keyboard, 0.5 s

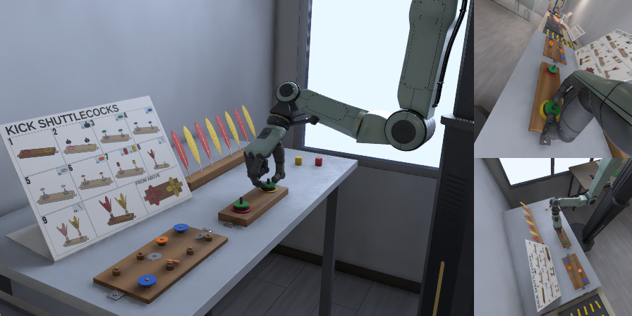R 87 473 1195, 7 99 -10, -75 -2 -66, 17, tips 22 31 129, 23 80 131, 8 54 78, -13 51 69. Base. Camera 1344, 0 31 95, 100 -1 0

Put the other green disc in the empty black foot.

> thumb 0 -3 2 index -1 6 2
